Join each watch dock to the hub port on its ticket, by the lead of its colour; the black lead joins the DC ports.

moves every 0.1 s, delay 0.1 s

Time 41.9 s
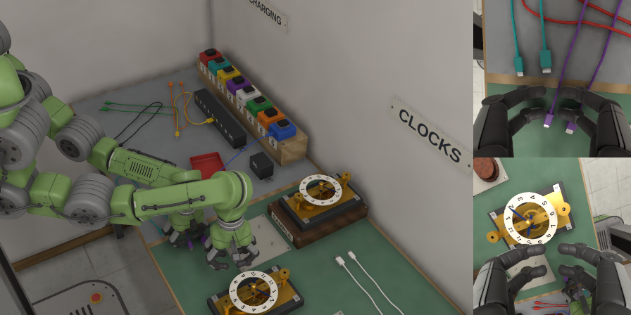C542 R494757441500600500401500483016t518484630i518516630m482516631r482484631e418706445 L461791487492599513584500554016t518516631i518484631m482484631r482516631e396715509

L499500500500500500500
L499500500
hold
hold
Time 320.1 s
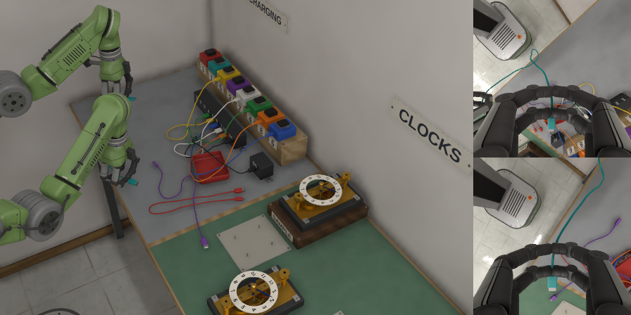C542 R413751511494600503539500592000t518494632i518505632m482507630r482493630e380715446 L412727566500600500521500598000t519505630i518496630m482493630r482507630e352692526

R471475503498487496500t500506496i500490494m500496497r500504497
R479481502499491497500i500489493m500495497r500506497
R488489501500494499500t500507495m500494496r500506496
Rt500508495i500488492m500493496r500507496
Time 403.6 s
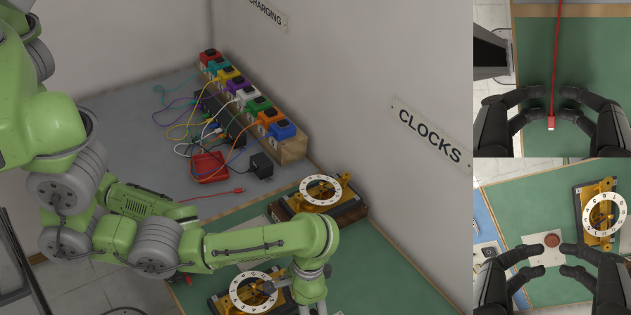C542 R531746401500600500468500595019t518482631i518518631m482518630r482482630e458703411 L461791459493599514589500546015t518516631i518484631m482485630r482515630e399728489

Rt500501500i500499500m500499500r500501500 Lt500495500i500505500m500505500
Rt500507497i500490495m500490495r500510495 L498501501t500496500i500505500m500505500r500495500
Rt500498501i500504502m500503502r500497502 Lt500497500i500505500m500505500r500495500
Lt500497500i500505500
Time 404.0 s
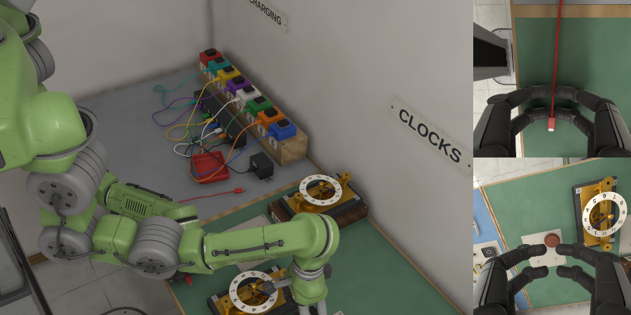C542 R531746401500600500468500595007t518488628i518510627m482511627r482489627e458703411 L461791459493599514589500546003t518510631i518491631m482491630r482510630e399728489

Ri500506503 Lt500496500i500505500m500505501r500495501
Rt500499501 Lt500496500i500505500m500499500r500501500
Lt500496500i500505500m500499500r500501500
Lt500495499i500506499
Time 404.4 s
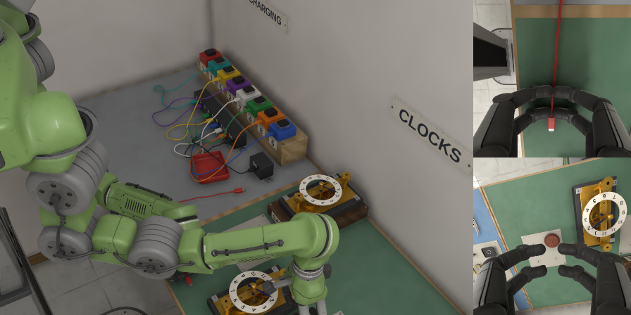C542 R531746401500600500468500595016t518484630i518516630m482516630r482484630e458703411 L461791459493599514589500546000t518507632i518494632m482491630r482509630e399728489

Lt500494499
hold
Lt500495496i500509494m500505498r500495498
Lt500495495m500506497r500494497
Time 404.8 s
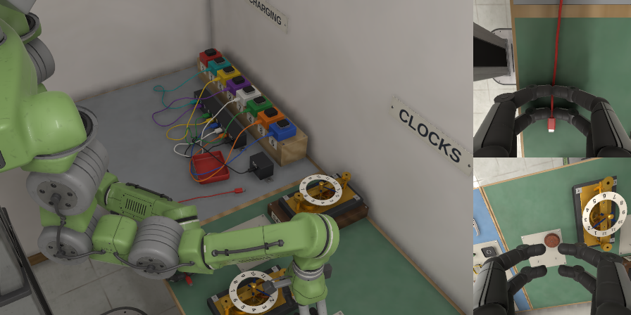C542 R531746401500600500468500595016t518484630i518516630m482516630r482484630e458703411 L461791459493599514589500546000t518505633i518494633m482491630r482509630e399728489

Li500510494
Lm500505498
Lr500495498
hold
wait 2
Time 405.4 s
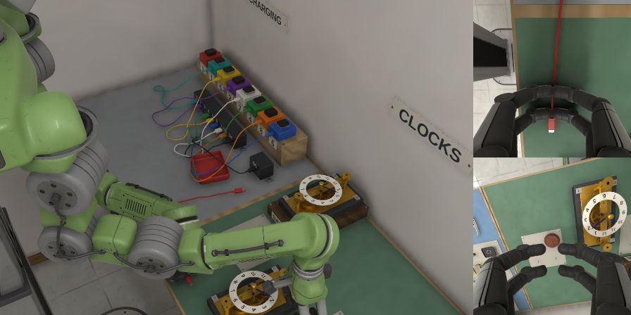C542 R531746401500600500468500595016t518484630i518516630m482516630r482484630e458703411 L461791459493599514589500546000t518506632i518495632m482492630r482508630e399728489

R498500504 L499497500
R495501513500501501500 L499488501
R491503525 L498476503500499500500
R486505538500502502500e495502506 L496464510499498499500t500494496i500510494m500506497r500494497e496500505
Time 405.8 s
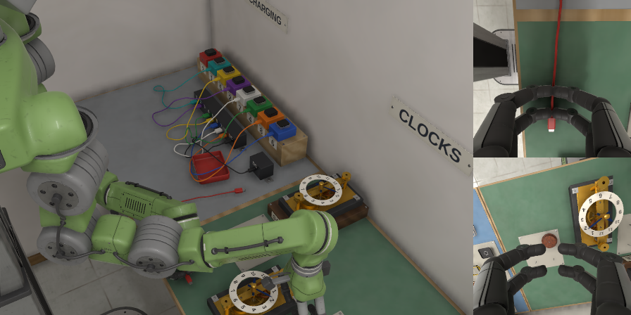C542 R530747407499600500469500595016t518484630i518516630m482516630r482484630e456704413 L461786459493599514589500546000t518506632i518495632m482493630r482508630e399727490

R482507549500503503500e489507514 L492459521498496499500i500511493m500507496r500493496
R480509557500503503500e489507516 L487460535496493498500t500493495i500512493e494494507
R479510561500503503500 L484463545495492497500t500492495i500512492m500508495r500492495
R479511562500503504500 L482468550494491496500i500513492m500509495r500491495
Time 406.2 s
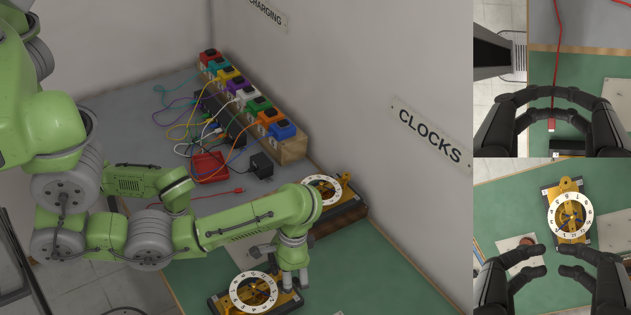C542 R522751430494600499473499596016t518484630i518516630m482516630r482484630e452707420 L457769472496600507584500554000t518506631i518495632m482493630r482508630e391726497

R479509562501503503500 L483469553495489497500t500491494i500514491m500510494r500490494
R479510561501503503500 L485472554496488498500i500515491r500489494
R479511561501503504500 L486475555497486498500t501490493i500515490m500511493r500489493
R480510561501503504500 L488479557498485498500i500516489m500512492r500488492
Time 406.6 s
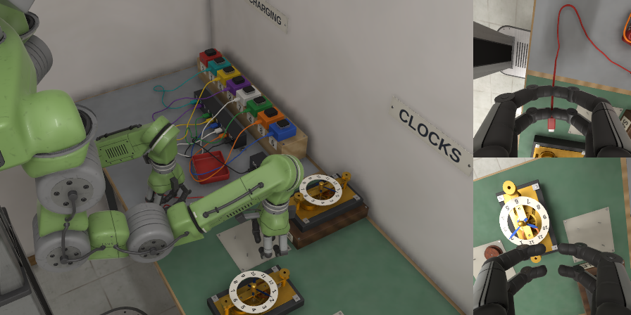C542 R514755457489599499477498597016t518484630i518516630m482516630r482484630e451710428 L451757495500600499574501568000t518506631i518495632m482493630r482507630e379722502

R480510561502504503500 L489483558499484498500t500489493i500517489m500513492r500487492e487484501
R480510562502504503500 L490485559499482498500t500489492i500518488m500514491r500487491
R480510561501503503500 L491487560500481498500t500488492i500518487r500486491
R480510561501503504500 L492488560500481498500t500488491i500519486m500515490r500485490
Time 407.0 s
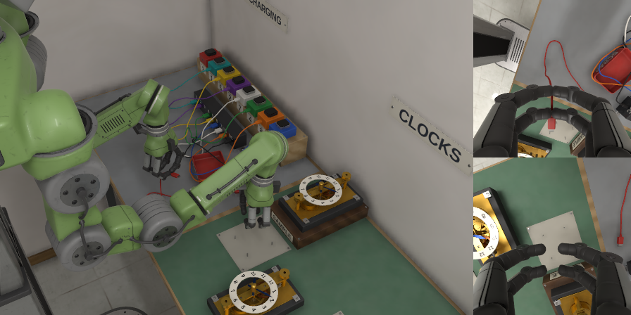C542 R505760483484599500483497598016t518484630i518516630m482516630r482484630e454714438 L447750520504600497554501584000t519506631i518495632m482493630r482507630e376716503

R480510562502504504500 L492488560500482498500t500487491i500520486m500516490r500484490
R481509562502504503500 L492487560500482497500i500520485m500516489r500484489
R481509561502503503500 L491487559500481497500t500486490i500521484m500517488r500483488
R481510561502503503500 L492487559500481497500i500522484m500518488r500482488
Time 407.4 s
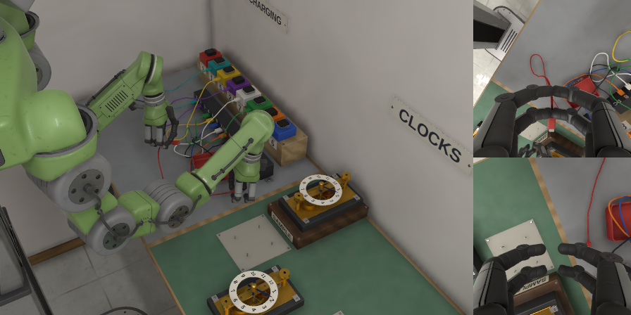C542 R497765510479598501488496599016t518484630i518516630m482516630r482484630e458715453 L445745545509600496530501596000t519505631i518495632m482493630r482507630e382714506

R482515556502504503500 L492488557501482498500t500485489i500522483m500518487r500482487e516488521
R486523544502503502500 L493488551501484498500i500523482m500519486r500481486
R490528529502502501500 L494490541501487498500t500485488i500524481r500480485
R496524514 L496492529501490498500t500484488m500520485
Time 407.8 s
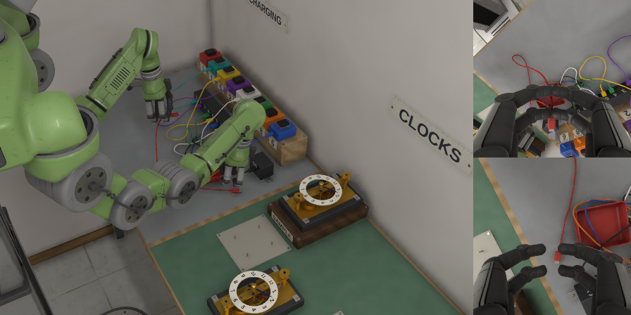C542 R490774530475597502492495600016t518484630i518516630m482516630r482484630e460712465 L442741568513599498507501600000t519505631i518495632m482493630r482507630e388710515

R499518504502501500500 L497495517501494499500t500484487i500525480m500521484r500479484
R501508499 Lt500483487i500526479m500522484r500478484
R501502498 L500498500501499500500t500483486m500522483r500478483
Lt500482486i500527478m500523482r500477482
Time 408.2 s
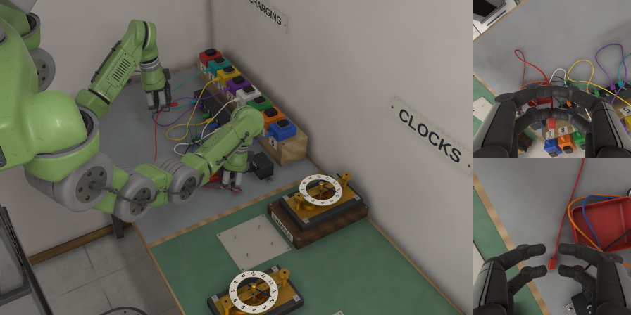C542 R490779531475597504492494600016t518484630i518516630m482516630r482484630e460713466 L442740572514599499501501600000t519505631i518495632m482493630r482507630e389709518

Li500527477
Lt500481485i500528476m500524481r500476481
L499499499i500529475m500525480r500475480
Lt500481484
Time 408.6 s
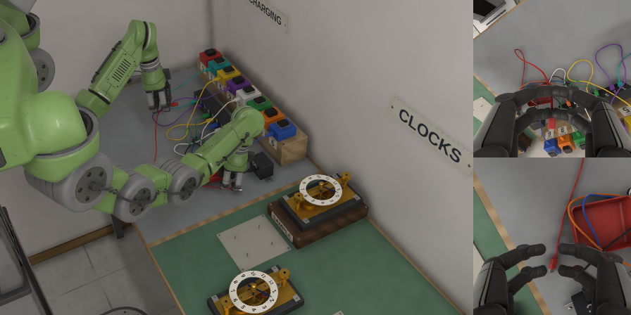C542 R490780531476597504493494600016t518484630i518516630m482516630r482484630e460713466 L442740573514599500501500600000t519505631i518495632m482493630r482507630e389709518

Li500530474m500526479r500474479
R500499498 L500499497t499480483i500530473m500526478r500474478
Re501488500 Li500531472m500527477r500473477
R500499498 Lt499480483
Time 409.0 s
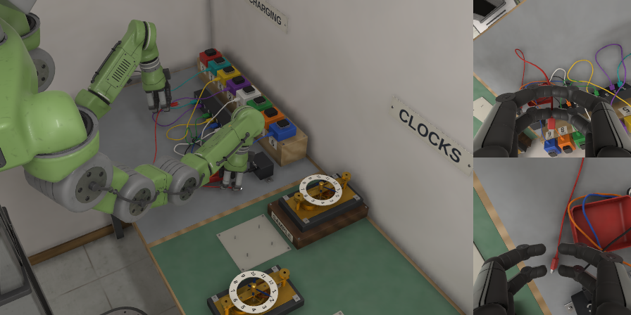C542 R490779531476597504493494600016t518484630i518516630m482516630r482484630e460712466 L442740572514599500501500600000t518505631i518496632m482493630r482507630e389710518

Lt500479482i500531471m500528476r500472476
Lt501479482m500528475r500472475
Li500532470m500529475r500471475
Lt501478481i500532469m500529474r500471474
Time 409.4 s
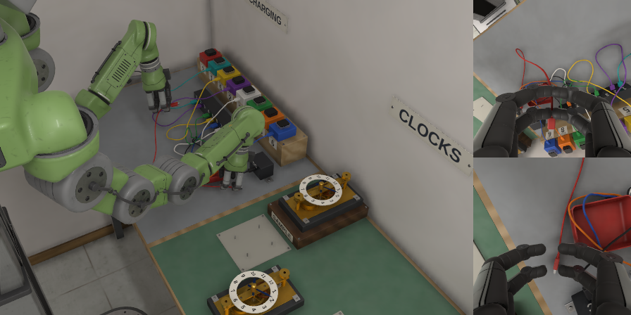C542 R490779531476597504493494600016t518484630i518516630m482516630r482484630e460712466 L442740572514599500501500600000t519505631i518496631m482493630r482507630e389710518

Re502494501 Li500533468m500530473r500470473
Lt499478480i500533467m500530472
Lt499477480r500469472
Lt499477479i500534466m500531471r500469471
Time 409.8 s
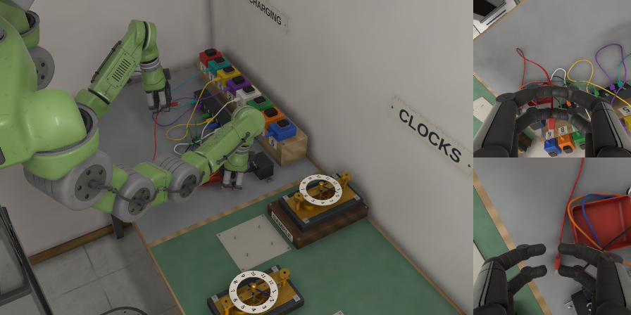C542 R490779531475597504493494600016t518484630i518516630m482516630r482484630e460711466 L442740572514599500501500600000t518504631i518496631m482493630r482507630e389709518

Lt501477479i500534465m500531470r500469470
Lt501476478i500534464m500532469r500468469
Li500535464
hold
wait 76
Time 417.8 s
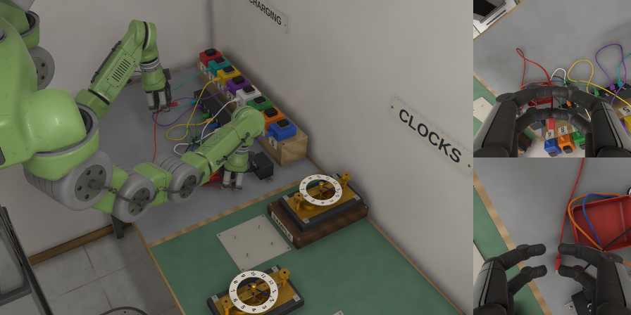C542 R490779531475597504493494600016t518484630i518516630m482516630r482484630e460711466 L442740572514599500501500600000t519504631i518496631m482493630r482507630e389709518

hold
hold
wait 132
R500501499502498500500
R501504500503496500500
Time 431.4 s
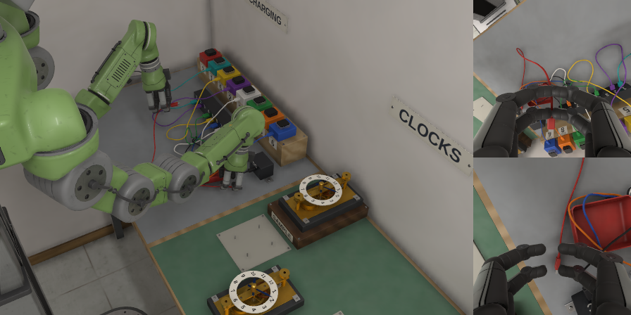C542 R490780531475597505491493599016t518484630i518516630m482516630r482484630e460711466 L442740572514599500501500600000t519504631i518496631m482493630r482507630e389709518

R503507502504493501500
R504509503505491501500
R505512504506491501500
R504514503506492501500
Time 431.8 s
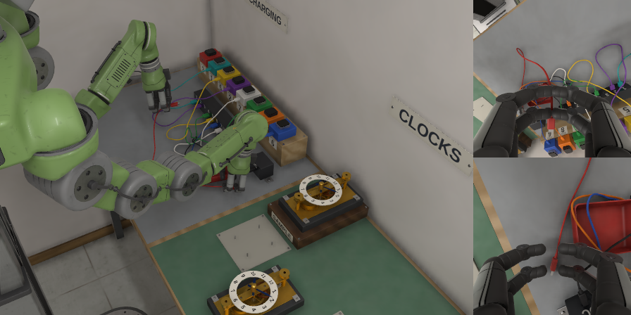C542 R492784533473596508480486597016t518484630i518516630m482516630r482484630e463709467 L442740572514599500501500600000t519504631i518496631m482493630r482507630e389709518

R502513501504495501500
R500511499
R500506499
R499503499e501502501
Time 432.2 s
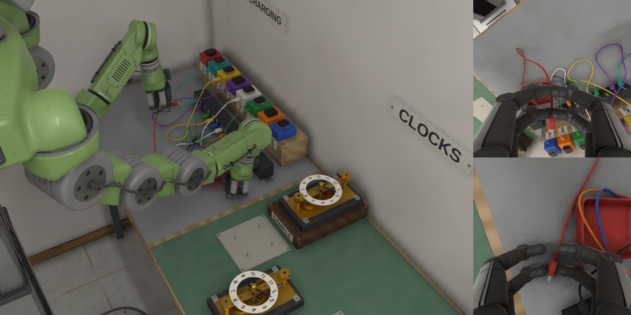C542 R493789534472595510476483595016t518484630i518516630m482516630r482484630e465707469 L442740572514599500501500600000t519504631i518496631m482493630r482507630e389709518

R499501498e500504500
R499501498e500501500
Re501498501
hold
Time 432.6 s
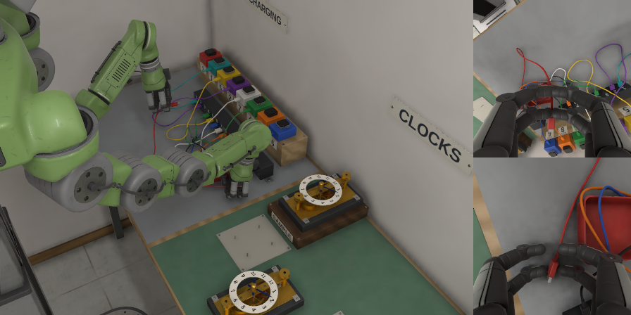C542 R493790534472595510476483595016t518484630i518516630m482516630r482484630e465708469 L442740572514599500501500600000t519504631i518496631m482493630r482507630e389709518

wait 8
Rr500500501
hold
hold
hold
hold
hold
hold
hold
Rt500505500i500495500m500496500r500505500
R499499498500499500500
Rm500495500r500505500
R500498499500500500500t500503500i500495500m500495500r500505500
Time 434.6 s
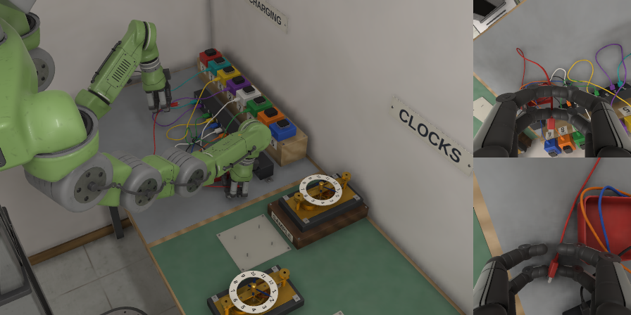C542 R493790534472595510475483595008t518488630i518512630m482513630r482488631e465708469 L442740572514599500501500600000t519504631i518496631m482493630r482507630e389709518

Rt500503500i500495500m500500501r500501499
Rt500503500i500495500m500501500r500500499
R499499498t500504500i500495500r500500499
Rt500504500
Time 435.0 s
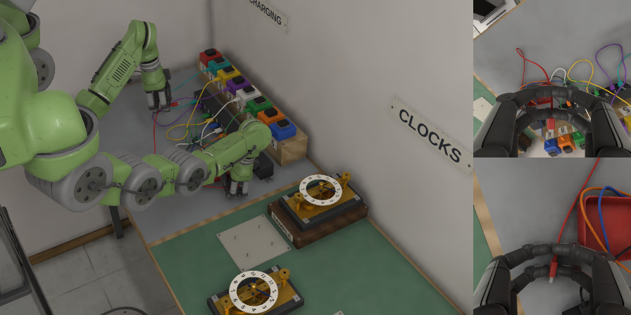C542 R493790534472595510475483595000t518492631i518507630m482513631r482489631e465708469 L442740572514599500501500600000t519504631i518496631m482493630r482507630e389709518

R501497496499500499500t500499500i500499500m500499500
R503496492497499498500t500500498i500497497m500496498r500504498
R505497486494499497500i500497497
R508498481492499496500t500503498i500495497m500494497r500506497
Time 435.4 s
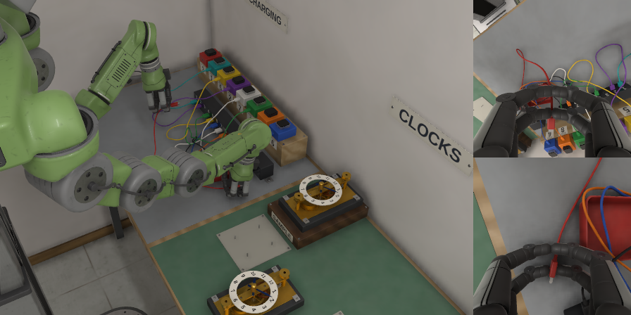C542 R494789532474596506474487596000t518492630i518506630m482512631r482489630e464708468 L442740572514599500501500600000t519504631i518496631m482493630r482507630e389709518

R509499480492498495500
R508499481492498496500t500502500i500498499m500496499r500503499
R505501486494499497500
R503502493497499498500i500498499
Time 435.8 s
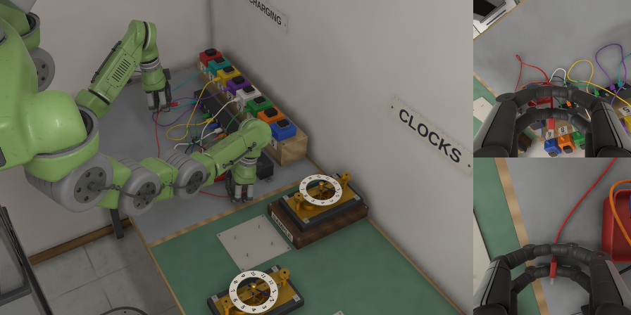C542 R498789524479598495472499596000t518492630i518505630m482512630r482490630e464709468 L442740572514599500501500600000t519504631i518496631m482493630r482507630e389709518

R500502496
hold
hold
hold
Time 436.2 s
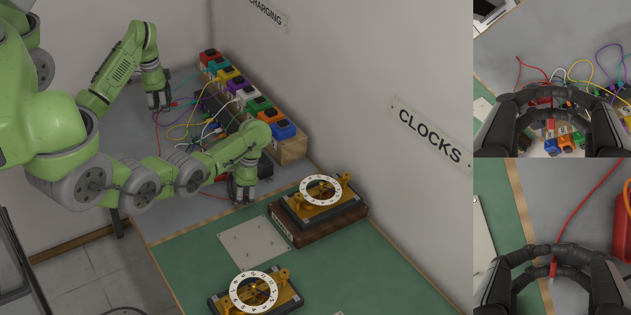C542 R498790523480598493471501596000t518493630i518506630m482512631r482490630e464708468 L442740572514599500501500600000t519504631i518496631m482493630r482507630e389709518

hold
hold
hold
hold
hold
hold
hold
hold
hold
hold
hold
hold
Rt500501499
Ri500498499
hold
hold
hold
hold
hold
hold
hold
Ri500497499
hold
hold
hold
Ri500498498
hold
hold
Ri500498499
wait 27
Rt500500499i500499500m500498499r500502499
Rt500495500i500505500m500502499r500497499
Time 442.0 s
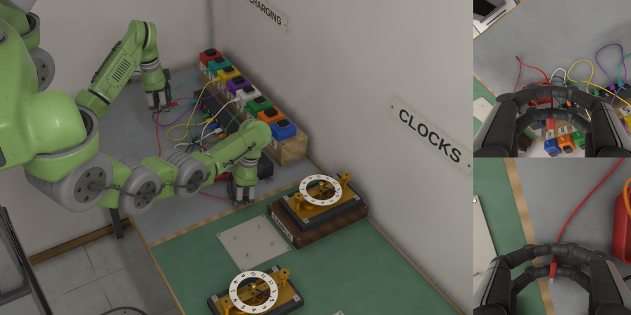C542 R498790523480598493471501596000t518492630i518505630m482512631r482490630e464708468 L442740572514599500501500600000t519504631i518496631m482493630r482507630e389709518

Rt500491501i500511501m500505500r500494500
Ri500511500m500506500r500493500
hold
Rt500498500i500504500
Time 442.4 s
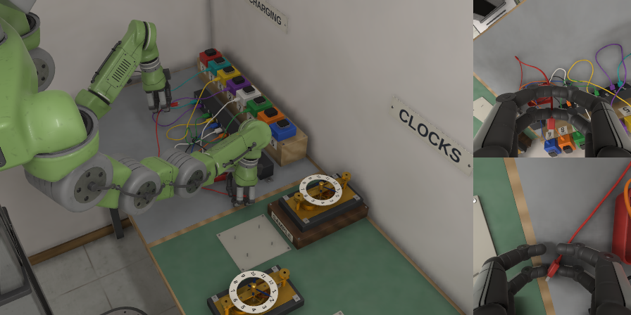C542 R498790523480598493471501596016t518484631i518516630m482517630r482483630e464708468 L442740572514599500501500600000t519504631i518496631m482493630r482507630e389709518

hold
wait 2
R499498498
R499497499
R499497501
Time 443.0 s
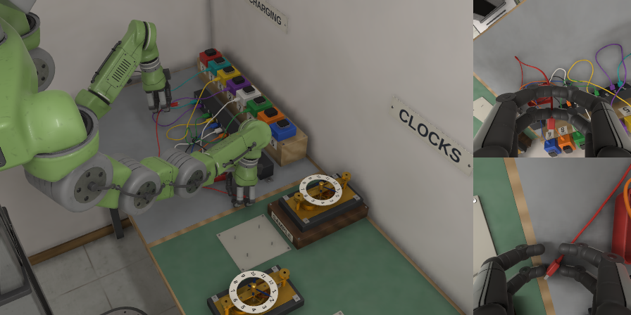C542 R498790523480598493471501596018t518483631i518517630m482518630r482482630e464709468 L442740572514599500501500600000t519504631i518496631m482493630r482507630e389709518

R499497504
R499499505
R499499505
R498498505
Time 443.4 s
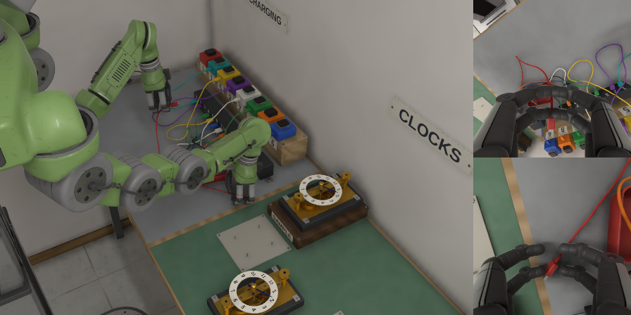C542 R498789525480598493471501596018t518483631i518517630m482518630r482482630e465706471 L442740572514599500501500600000t519504631i518496631m482493630r482507630e389709518

R498497504
R499495503500501500500
R497490500501505500500
R494484497502511500500
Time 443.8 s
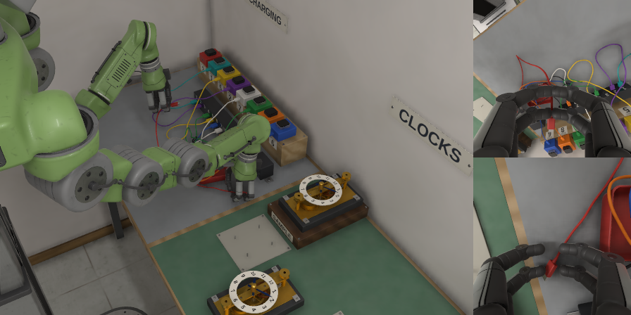C542 R498788527480598493473501596018t518483631i518517630m482518630r482482630e465705471 L442740572514599500501500600000t519504631i518496631m482493630r482507630e389709518

R492485495503515501500
R492490497503516501500
R494496498502512500500
R497498499501505500500
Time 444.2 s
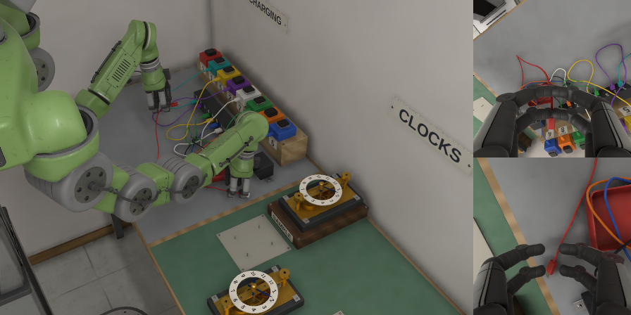C542 R495783527479598501493497600018t518483631i518517630m482518630r482482630e461713465 L442740572514599500501500600000t519504631i518496631m482493630r482507630e389709518

R499499499
hold
hold
hold
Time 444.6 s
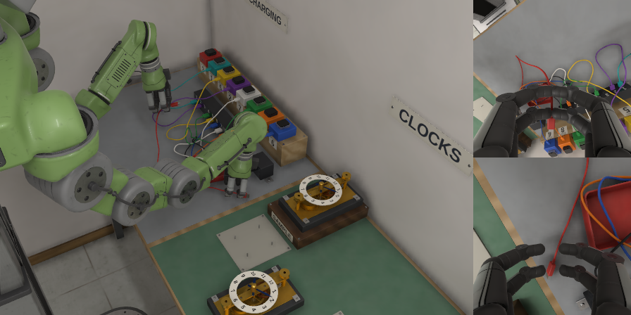C542 R494783527479598502495497600018t518483631i518517630m482518630r482482630e461713464 L442740572514599500501500600000t519504631i518496631m482493630r482507630e389709518

hold
hold
hold
hold
hold
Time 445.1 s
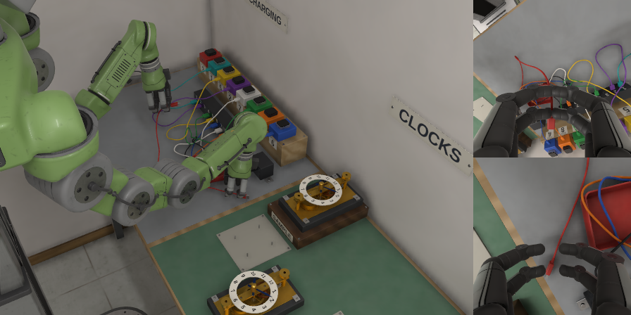C542 R494783527479598502495497600018t518483631i518517630m482518630r482482630e461713464 L442740572514599500501500600000t519504631i518496631m482493630r482507630e389709518

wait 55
R501501499500505500500
R502503499499511499500
R504504500499516498500
R505506500499520498500
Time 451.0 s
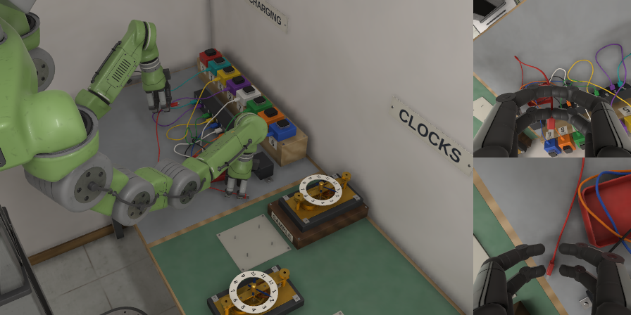C542 R495784527480598503506498600018t518483631i518517630m482518630r482482630e461714464 L442740572514599500501500600000t519504631i518496631m482493630r482507630e389709518

R506507500499521499500
R505508501499519499500
R504509503499511499500
R502509506
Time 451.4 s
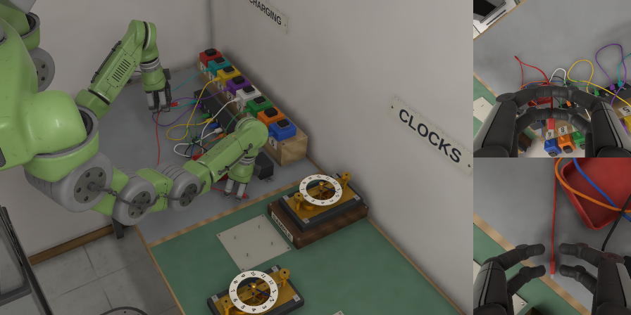C542 R498788528483598506534500594018t518483631i518517630m482518630r482482630e461714464 L442740572514599500501500600000t519504631i518496631m482493630r482507630e389709518

R503505509
R503501510
R502497506
R500495501
